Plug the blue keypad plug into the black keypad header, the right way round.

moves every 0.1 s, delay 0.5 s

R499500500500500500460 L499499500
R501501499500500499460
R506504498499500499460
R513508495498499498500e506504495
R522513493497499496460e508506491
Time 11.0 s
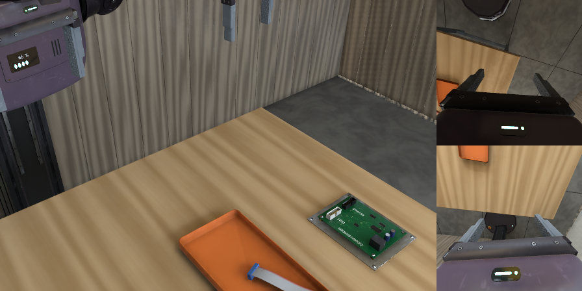C536 R443573391500600500435500424110e373515423 L518589480500600500565500576110e474522541

R530517490496499495466
R536521487496498494500
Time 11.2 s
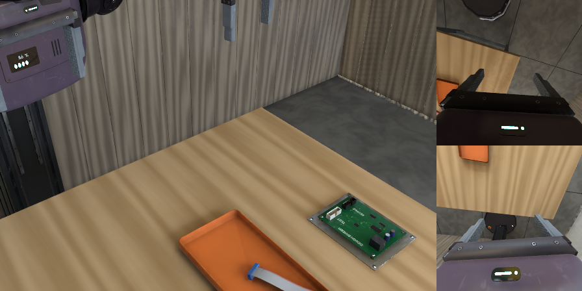C536 R443574391500600500435500424110e373515423 L518589479500600500564500576110e474522541

R540523486495498493500 L499500501
R542524485495498492500
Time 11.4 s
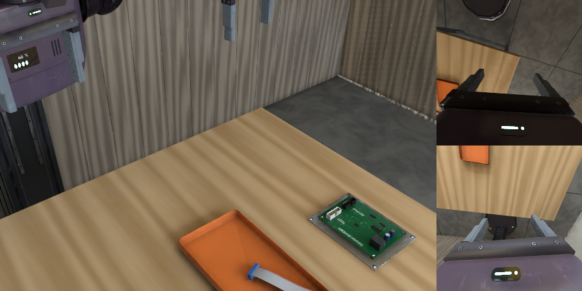C536 R446575390501600499436500423088e374515421 L518589479500600500564500576110e474522541

R542524486495498492500e525522482 L498499501
R542524486494498492500e528526482
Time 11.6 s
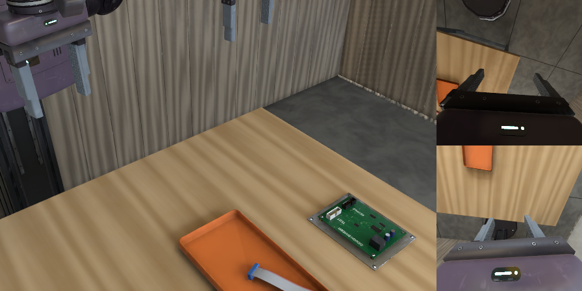C536 R451578388504600496436500423059e375516420 L518589480500600500564500576110e474522541

R542524485494499492500e529526487
R542524485494499493500e530528491
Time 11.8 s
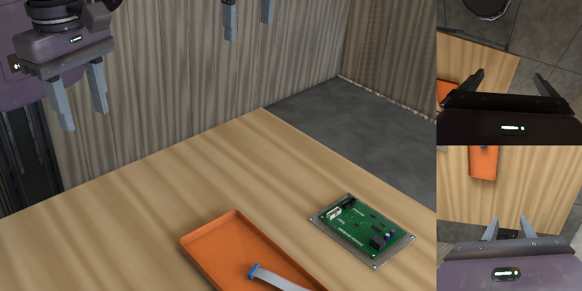C536 R460583385509599494438500422046e379519416 L518589479500600500564500576110e474522541

R542523486494498493500e532532492
R542524486495498492500e531534494
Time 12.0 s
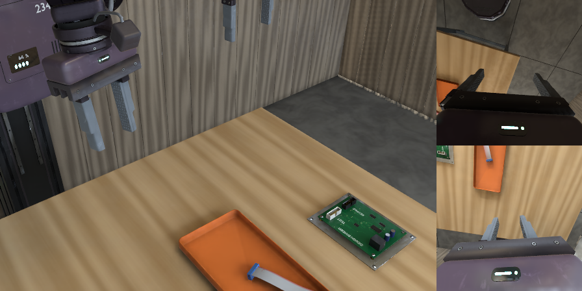C536 R470589382514599490439501421046e384523412 L518589480500600500565500576110e474522541

R542525485495498492500e532535500
R542525484494498493500
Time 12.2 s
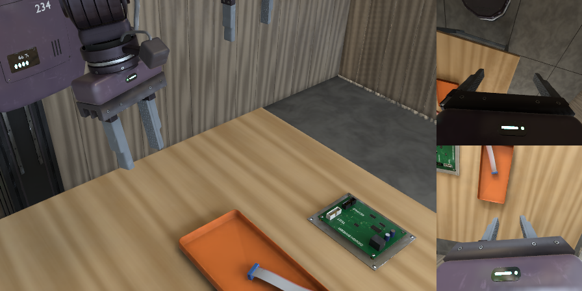C536 R479594378519597486440501420046e389528409 L518589480500600500565500576110e474522542

R540525486494498493500
R536527488495498493500
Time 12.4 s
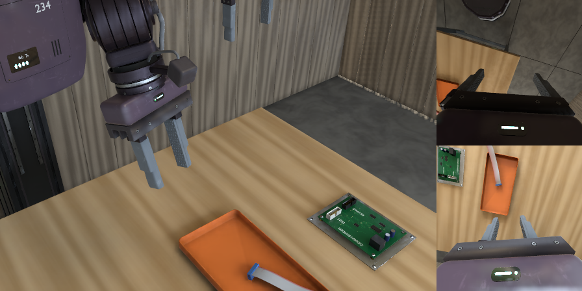C536 R489600375524595482440500420046e396534407 L518589480500600500565500576110e474522542

R524527491496499494500
R512524495497499496500
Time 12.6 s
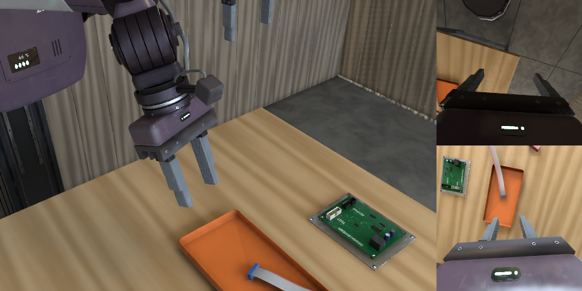C536 R499605372530593480441501419046e402541406 L518589480500600500565500576110e474522542

R503520498
R499517500
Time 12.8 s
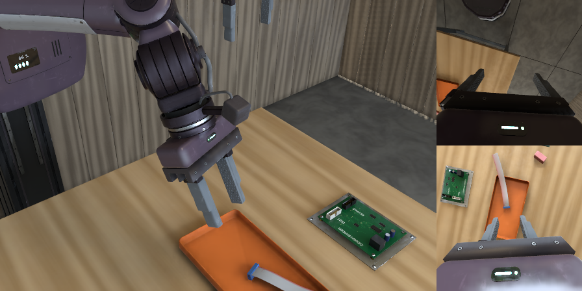C536 R508611368534591476443500418046e410548407 L518589480500600500564500576110e474522542

R497512500
R498506500499500499500
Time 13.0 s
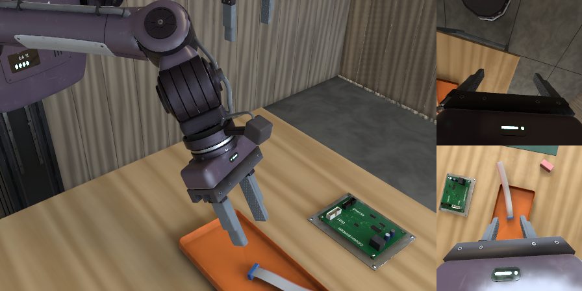C536 R516618366539588474444500417046e415556410 L518589480500600500564500576110e474522542

R498502500
hold
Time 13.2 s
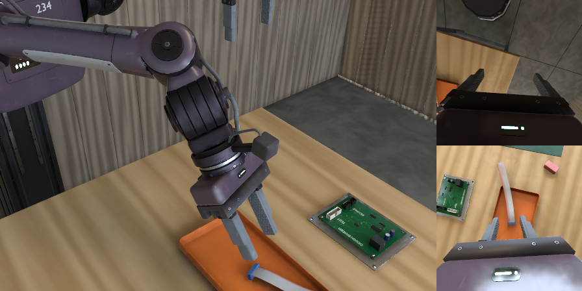C536 R518623365541587473444500417046e417560409 L518589480500600500564500576110e474522542

hold
hold
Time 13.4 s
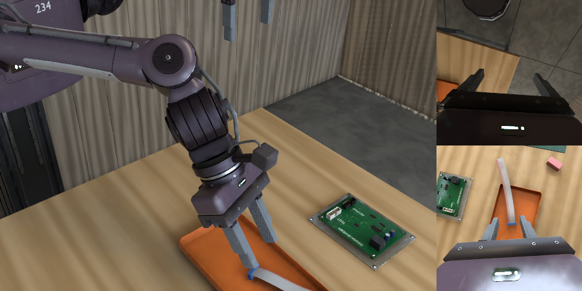C536 R518626365541587473444500417046e417562408 L518589480500600500565500576110e474522542

hold
hold
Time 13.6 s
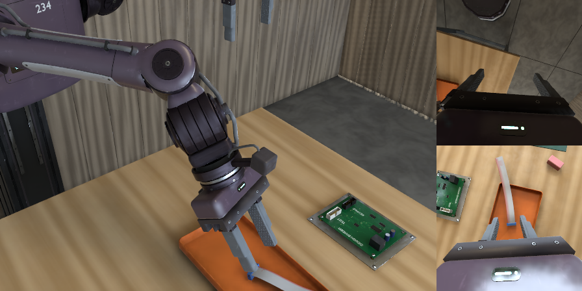C536 R518627365541587472444500417046e417562407 L518589480500600500564500576110e474522542

hold
R496499501
R495498501
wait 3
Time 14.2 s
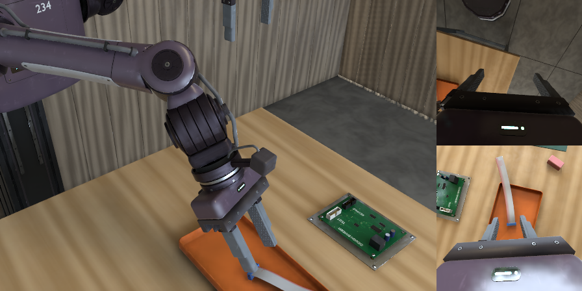C536 R518628365542587472444500417046e416562407 L518589480500600500564500576110e474522542

R498502500
R497505500
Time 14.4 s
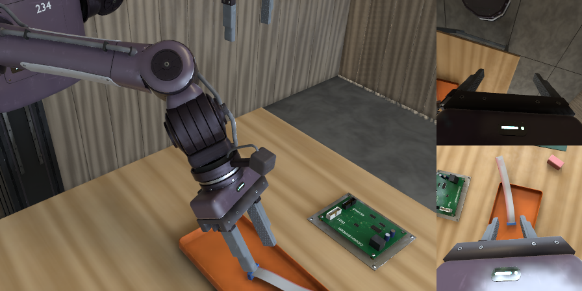C536 R518627365542586472444500417046e416562407 L518589480500600500564500576110e474522542

R496508500501500500500
R496510500
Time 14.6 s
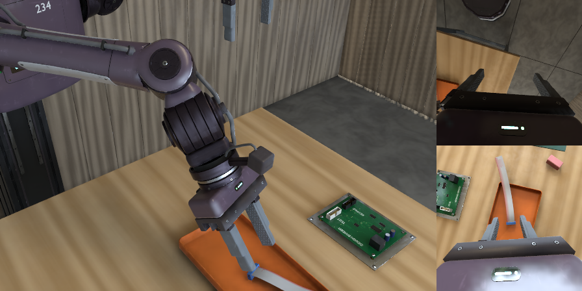C536 R518627365542586472444500417046e416561406 L518589480500600500564500576110e474522542

R496511500500499500500
R496510500500499501500
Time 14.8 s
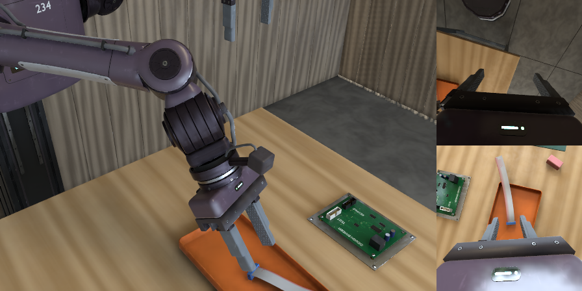C536 R518627365542587472444500417046e416561406 L518589480500600500564500576110e474522542

R496507500
R497503500
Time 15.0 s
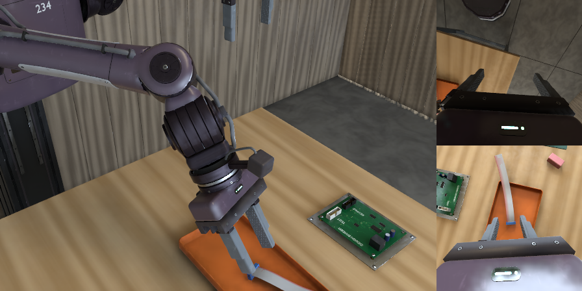C536 R518629365542587472444500417046e416562406 L518589480500600500564500576110e474522542

R497501500
hold
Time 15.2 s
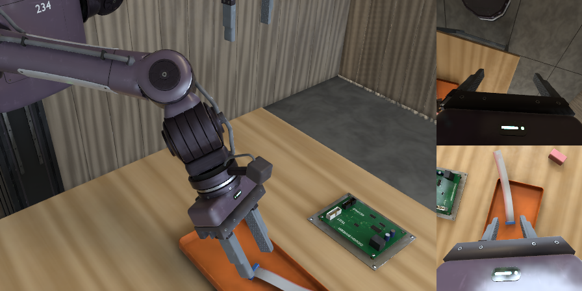C536 R517631365542587473445500417046e415563405 L518589480500600500564500576110e474522542

hold
hold
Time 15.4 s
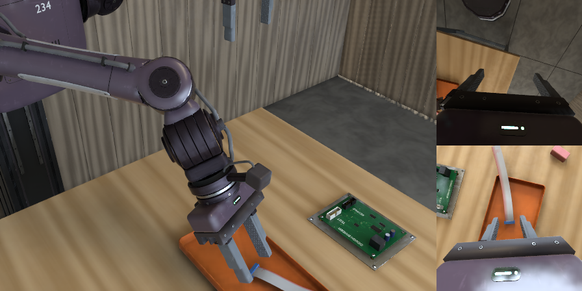C536 R517634365541587473445500416046e415564405 L518589480500600500564500576110e474522542

hold
R498499500500500500460
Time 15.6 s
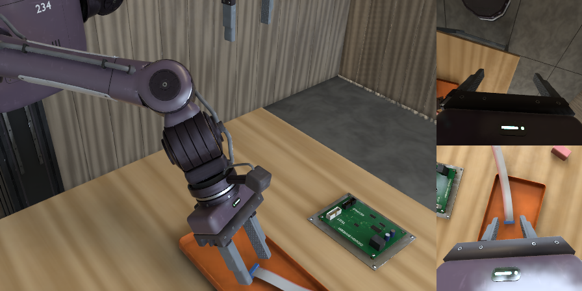C536 R517634365541587473445500416046e415564405 L518589480500600500564500576110e474522542

R498499500500500500460
R498499501500500500460
hold
R498499501500500499460
hold
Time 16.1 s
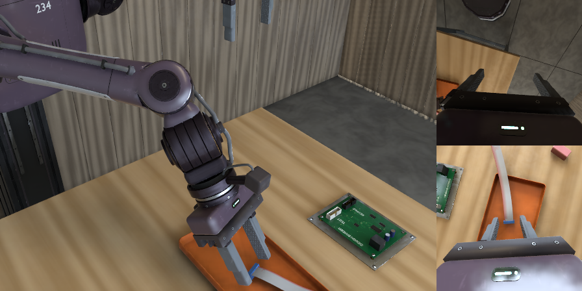C536 R517634365541587473445500416046e415564404 L518589480500600500564500576110e474522542

hold
hold
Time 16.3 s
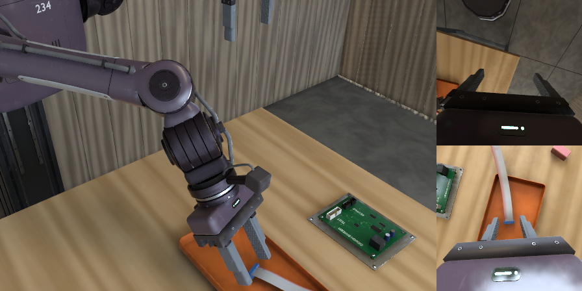C536 R517634365541587473445500416046e415564405 L518589480500600500564500576110e474522542

R498497500
R498491500500499500500
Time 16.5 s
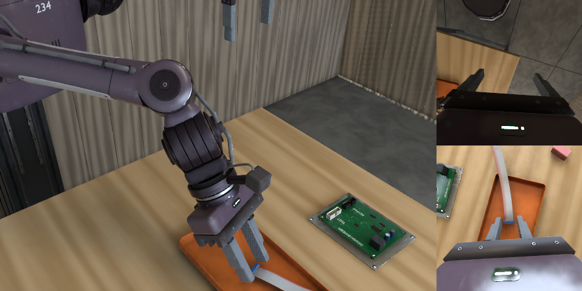C536 R517634365541587473445500416027e415564405 L518589480500600500564500576110e474522542

R498483501500497500500
R497477503500495500500
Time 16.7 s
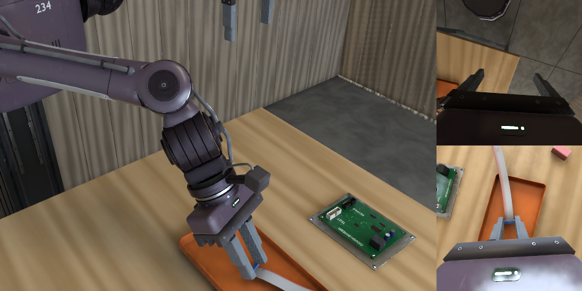C536 R517634365541587473445500416024e415564404 L518589480500600500564500576110e474522542

R495473511500490501500
R491469523501481501500
